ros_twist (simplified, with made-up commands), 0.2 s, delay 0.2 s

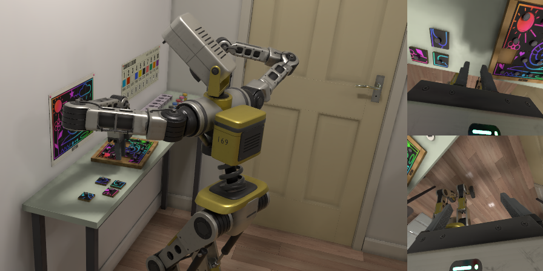R 269 -300 256, 0 0 -100, 0 -100 0, 110. L 344 179 77, -5 -3 -100, 42 -91 1, 26. Base. Camera -942 1292 904, 57 -72 -39, -76 -65 9

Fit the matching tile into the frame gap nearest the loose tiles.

right_twist: {linear: {x: 0.000, y: 0.000, z: 0.000}, angular: {x: 0.00, y: 0.00, z: 0.00}}
right_gripper: {position: 0.110}
left_twist: {linear: {x: -0.150, y: 0.197, z: -0.008}, angular: {x: -0.06, y: 0.08, z: 0.76}}
left_gripper: {position: 0.026}
cmd_vel: {linear: {x: 0.000, y: 0.000}, angular: {z: 0.00}}
